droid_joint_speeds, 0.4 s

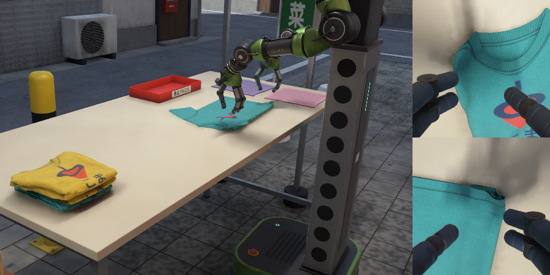R joints -3 -35 112 17 -38 159, 284 -184 87, 0 5 -100, -96 -27 -1, 44, tips 0 -31 145, 12 30 146, -12 30 147. L joints -5 -36 112 15 -37 162, 281 178 87, 0 -5 -100, 96 -27 1, 45, tips 0 32 145, 12 -30 147, -12 -30 147. Torso joints 812. Base. Camera -496 1719 603, 46 -81 -35, -86 -51 4

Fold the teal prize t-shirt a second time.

[0.00, 0.39, -0.19, -0.08, -0.18, 0.11, 0.65, 0.000, 0.000, 0.000, 0.000, 0.000, 0.000, 0.000, 0.000, 0.000, 0.07, 0.38, -0.19, -0.02, -0.20, 0.01, 0.64, 0.000, 0.000, 0.000, 0.000, 0.000, 0.000, 0.000, 0.000, 0.000, 0.000, 0.000, 0.000, 0.000]
